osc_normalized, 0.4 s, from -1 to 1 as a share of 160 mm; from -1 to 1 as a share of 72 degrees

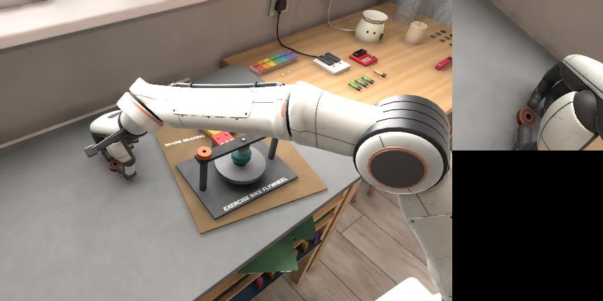R 731 393 -2, 0 1 -100, 97 24 0, 15, tips 24 41 155, 24 92 156, 8 61 105, -14 58 94, -31 56 84. Base. Camera 125 488 641, 59 -40 -70, -50 -86 7

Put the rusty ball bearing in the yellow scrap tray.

[0.000, 0.000, 0.000, 0.000, 0.000, 0.000, 1.00, 0.005, 0.039, -0.019, 0.007, -0.034, -0.017, 0.007, -0.001, -0.035, 0.000, 0.000, -0.025, 0.004, 0.006, -0.021, 0.000, 0.000, 0.000]
